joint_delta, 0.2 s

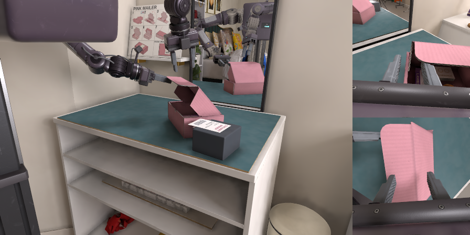R joints 98 3 -99 86 -72 -8 109, 508 96 248, 30 13 -94, 87 -45 21, 56. L joints 49 73 -101 112 31 -8 -116, 530 213 180, 85 -44 -28, -46 -89 0, 36. Torso joints 815. Base. Camera -113 -519 343, 65 69 -32, 73 -69 1

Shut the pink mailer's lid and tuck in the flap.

R500499500499500500499500 L481474497464519512498500
